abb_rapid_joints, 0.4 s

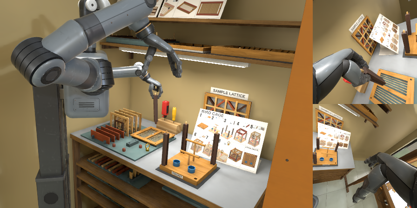R joints 98 139 -52 139 -58 82 -149, 301 -241 1441, 0 0 -100, 100 0 0, 96, tips 17 -13 122, 29 106 123, 6 107 125, -18 107 121. L joints -29 64 25 121 63 -56 10, 461 497 1150, 8 0 -100, -100 2 -8, 17, tips 16 -29 123, 25 -62 125, 6 -61 124, -14 -43 57. Torso joints 857. Camera 94 -1093 1588, 22 93 -29, 98 -21 6
T_ROB_R: MoveAbsJ [98.5,138.6,-51.7,138.6,-58.2,81.7,-149.1], vmax, fine, tool0;
T_ROB_R: g_MoveTo 96.0;
T_ROB_R: Set_thumb [16.9,-12.7,121.9];
T_ROB_R: Set_index [29.1,106.0,123.5];
T_ROB_R: Set_middle [5.6,107.0,124.6];
T_ROB_R: Set_ring [-18.0,106.8,121.1];
T_ROB_L: MoveAbsJ [-28.8,63.8,25.1,120.9,62.5,-55.8,10.1], vmax, fine, tool0;
T_ROB_L: g_MoveTo 16.5;
T_ROB_L: Set_thumb [16.1,-28.6,123.2];
T_ROB_L: Set_index [24.9,-61.9,124.6];
T_ROB_L: Set_middle [5.6,-61.4,124.1];
T_ROB_L: Set_ring [-13.6,-43.0,56.5];
Set_torso [856.7];

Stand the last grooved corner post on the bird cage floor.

T_ROB_R: MoveAbsJ [98.5,138.7,-51.8,138.7,-58.2,81.6,-149.1], vmax, fine, tool0;
T_ROB_R: Set_thumb [16.8,-12.7,121.9];
T_ROB_R: Set_index [29.1,105.9,123.5];
T_ROB_L: MoveAbsJ [-21.7,67.9,15.6,127.5,60.9,-55.7,15.1], vmax, fine, tool0;
T_ROB_L: g_MoveTo 1.7;
T_ROB_L: Set_thumb [20.3,-59.8,110.4];
T_ROB_L: Set_index [23.8,-44.8,117.8];
T_ROB_L: Set_middle [5.6,-47.2,117.2];
T_ROB_L: Set_ring [-13.5,-43.1,56.6];
